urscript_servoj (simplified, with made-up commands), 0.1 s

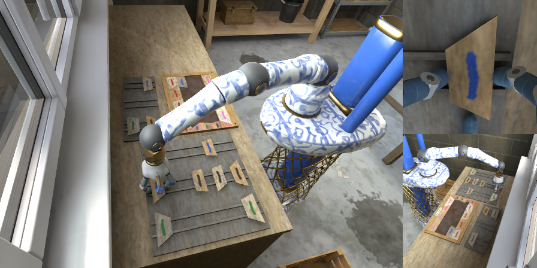R joints -16 75 -3 43 4 63 43, 679 162 16, 0 1 -100, 87 -49 0, 56, tips 0 -32 147, 29 17 148, -37 21 146. Torso joints 577. Base. Camera 702 587 781, -23 -61 -76, -96 25 10
servoj([-0.2726, 1.3016, -0.0515, 0.7439, 0.0626, 1.0921, 0.7423])
rq_move(154)
set_thumb([0.000, -0.032, 0.147])
set_index([0.029, 0.017, 0.148])
set_middle([-0.037, 0.021, 0.146])
set_torso([0.577])
set_base([0.000, 0.000, 0.0000])

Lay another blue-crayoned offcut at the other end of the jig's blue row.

rq_move(159)
set_thumb([0.000, -0.030, 0.147])
set_index([0.027, 0.014, 0.147])
set_base([0.000, 0.000, -0.0001])
